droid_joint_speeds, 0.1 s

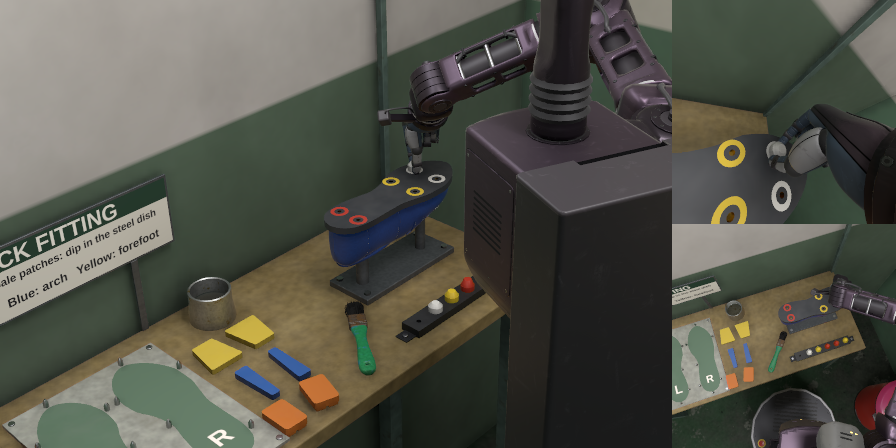R joints 103 23 -120 93 60 -63 97, 586 -68 160, 0 1 -100, 97 -24 0, 9, tips 13 24 104, 13 54 105, 6 38 52, -8 35 47, -18 34 43. Torso joints 701. Base. Camera -838 569 959, 82 -28 -50, -35 -93 -5

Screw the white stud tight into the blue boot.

[0.21, -0.80, -0.53, -0.78, 1.10, -0.55, 1.29, 1.00, -0.004, -0.032, 0.005, -0.012, 0.029, 0.009, 0.000, 0.000, 0.000, 0.000, 0.000, 0.000, -0.004, 0.014, -0.004, 0.003, 0.000, 0.000, 0.00]
